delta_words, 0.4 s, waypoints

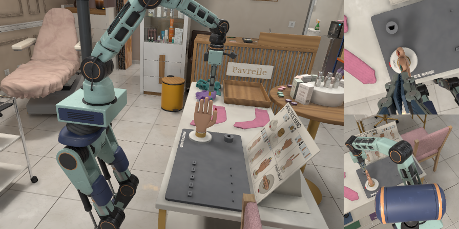R 211 400 1185, 0 100 -1, -17 -1 -99, 1. Base. Camera 693, 2 42 91, 100 -5 0

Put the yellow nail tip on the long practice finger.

R left 7 down 1 close 1 B500500500
